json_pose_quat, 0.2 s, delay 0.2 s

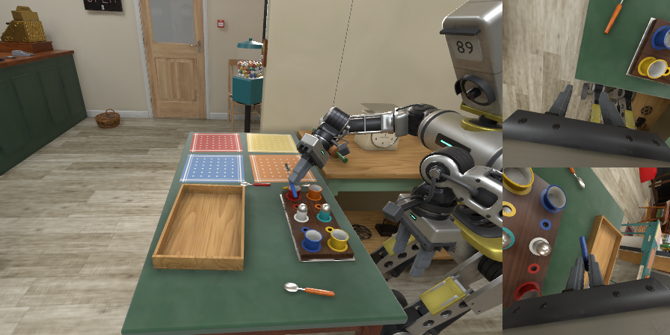R 520 -26 160, 58 37 -73, 57 45 69, 10. L 348 255 140, 0 0 -100, 0 -100 0, 50. Base. Camera 713 629 543, -9 -88 -46, -100 8 4
{"right": {"position": [0.520, -0.026, 0.160], "rotation": [0.190, 0.417, 0.830, 0.318], "gripper": 0.010}, "left": {"position": [0.348, 0.255, 0.140], "rotation": [0.001, 1.000, -0.002, -0.002], "gripper": 0.050}, "base": [0.000, 0.000, 0.000]}

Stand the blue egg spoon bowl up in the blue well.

{"right": {"position": [0.508, -0.012, 0.159], "rotation": [0.266, 0.311, 0.876, 0.253], "gripper": 0.006}}
